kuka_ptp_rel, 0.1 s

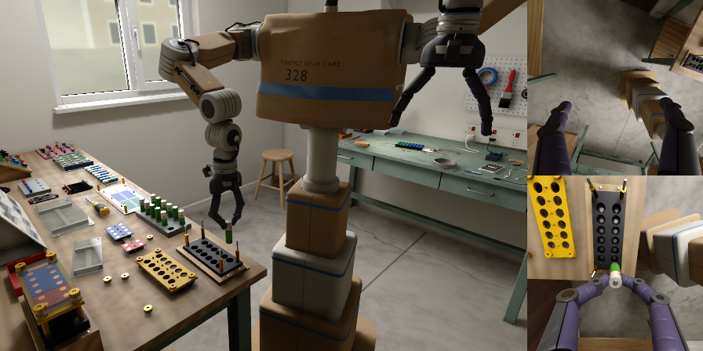R joints 84 10 -116 85 -63 -3 5, 373 -139 939, -1 0 -100, -94 34 1, 12, tips 0 -14 145, 0 14 146. L joints 135 39 -116 108 -84 33 -117, 362 305 1242, 0 0 -100, 0 -100 0, 126, tips 0 75 146, 0 -74 147. Torso joints 666. Base. Camera 1022 276 1371, -84 -40 -36, -43 90 0

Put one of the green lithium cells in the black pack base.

R: PTP_REL {A1 -2.17, A2 -0.80, A3 -0.91, A4 -3.08, A5 1.70, A6 -0.24, A7 -1.88}
R: GRIP(0.4)
